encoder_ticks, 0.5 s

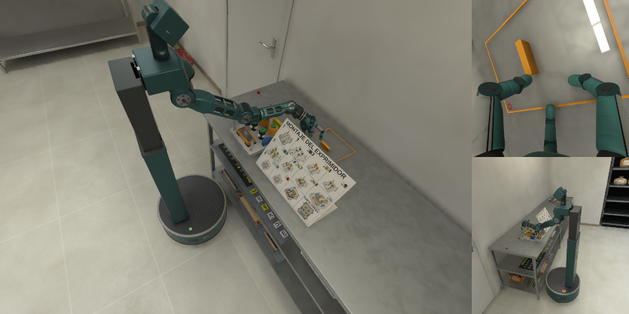R joints 11 53 42 -57 -46 -118, 737 -243 29, 32 -40 -86, -55 66 -51, 66, tips 0 -43 152, 36 21 152, -34 20 152. Torso joints 605. Base. Camera -98 -848 1005, 29 54 -79, 90 -44 3
2172,2650,2529,1404,1521,700,66,0,-43,152,36,21,152,-34,20,152,605,0,0,2048

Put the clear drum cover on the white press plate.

2159,2676,2451,1362,1537,773,77,0,-43,152,41,23,154,-43,25,154,604,0,0,2048
